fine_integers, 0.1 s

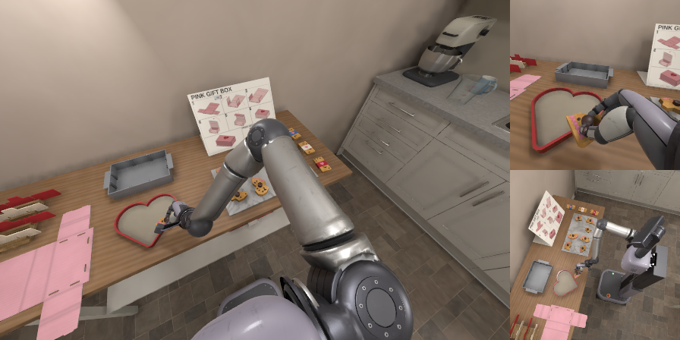R 458 144 91, 13 69 -71, 98 -19 0, 9, tips 13 23 104, 14 52 106, 5 37 56, -8 35 50. Base. Camera 120 -33 661, 56 -26 -79, -42 -91 0
45754,14446,9120,-19481,-16111,-8021,913,1291,2259,10435,1351,5159,10576,536,3706,5620,-817,3498,5021,0,0,0

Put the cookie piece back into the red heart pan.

45915,21086,8692,-19617,-15985,-8103,0,1358,2778,10336,1405,4714,10459,530,3704,5605,-815,3477,4958,6,-14,-5
